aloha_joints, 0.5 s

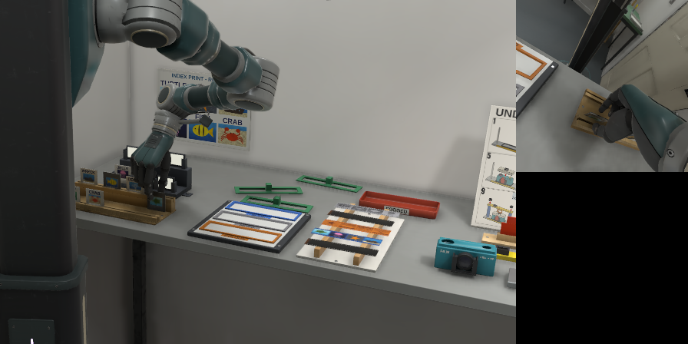R joints 55 35 -78 74 97 -86 -116, 462 -126 51, 5 -1 -100, -86 51 -5, 13, tips 15 27 124, 16 67 126, 6 43 75, -10 40 66, -21 39 60. Torso joints 815. Base. Camera -1188 -323 651, 95 -2 -31, -1 -100 4
[0.960, 0.603, -1.369, 1.283, 1.691, -1.506, -2.024, 0.13, 0.015, 0.027, 0.124, 0.016, 0.067, 0.126, 0.006, 0.043, 0.075, -0.010, 0.040, 0.066, -0.021, 0.039, 0.060, 0.815, 0.000, 0.000, 0.000]

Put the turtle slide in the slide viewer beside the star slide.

[0.960, 0.604, -1.369, 1.284, 1.691, -1.506, -2.023, 0.01, 0.015, 0.033, 0.124, 0.016, 0.056, 0.126, 0.006, 0.043, 0.075, -0.010, 0.040, 0.067, -0.021, 0.040, 0.059, 0.815, 0.000, 0.000, 0.000]
